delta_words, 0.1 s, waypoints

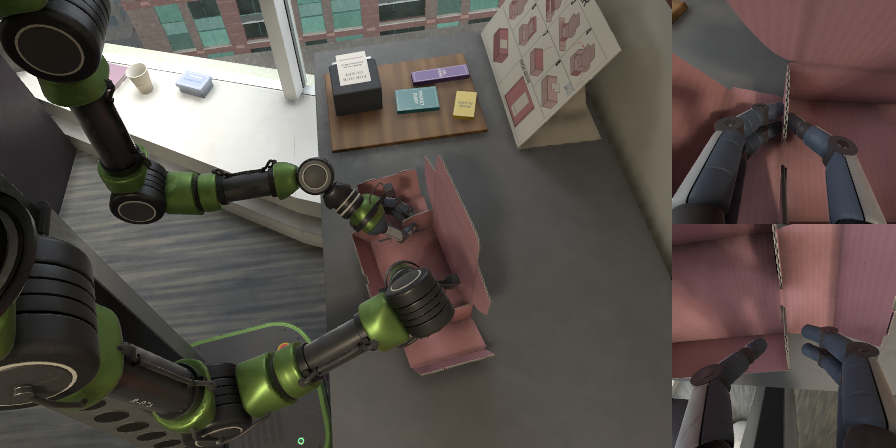R 31 903 373, 4 100 2, 23 1 -97, 37, tips 0 -27 145, 12 27 147, -12 27 146. L 50 954 604, 75 64 16, 20 1 -98, 0, tips 0 8 144, 12 -6 146, -12 -6 146. Base. Camera 1789, -10 84 54, 99 11 0

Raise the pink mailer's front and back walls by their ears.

R left 11 up 23 near 1 tipaway 3 tipright 1 open 1t500500500i500501500m500501500 L right 1 down 9 tipleft 1 open 1t500480489i500520491m500517491 B500499500
